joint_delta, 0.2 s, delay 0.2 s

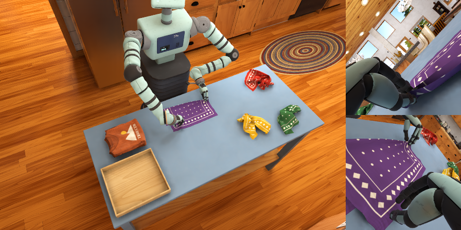R joints 99 43 -129 73 -14 52 58, 519 -141 883, 0 2 -100, -14 99 2, 13, tips 13 27 105, 18 52 105, 3 52 105. L joints 43 47 -88 127 3 -113 138, 406 127 865, 59 1 -81, -81 -1 -59, 0, tips 13 -28 105, 18 -40 105, 7 -41 106. Torso joints 276. Base. Camera 1184 -519 2098, -50 26 -82, 42 91 3

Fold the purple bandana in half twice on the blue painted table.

R511499498515504482517529t500485500i500515500m500515500 Lt503474489i498513493m497509495 B500500500
